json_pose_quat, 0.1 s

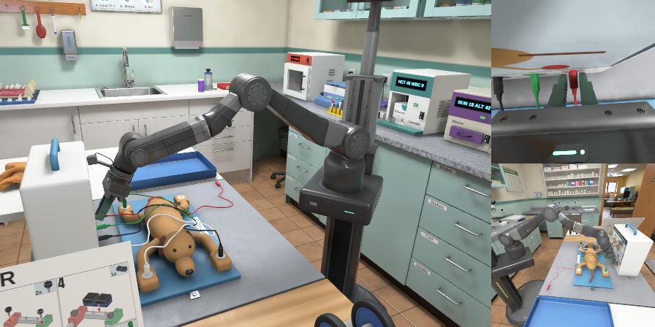R 683 -563 70, 40 -31 -86, -61 -80 0, 18. Base. Camera 1307 223 583, -83 -42 -35, -46 89 2
{"arm": {"position": [0.683, -0.563, 0.070], "rotation": [0.084, 0.915, -0.308, 0.247], "gripper": 0.018}, "base": [0.000, 0.000, 0.000]}

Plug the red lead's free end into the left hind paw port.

{"arm": {"position": [0.678, -0.559, 0.081], "gripper": 0.026}}
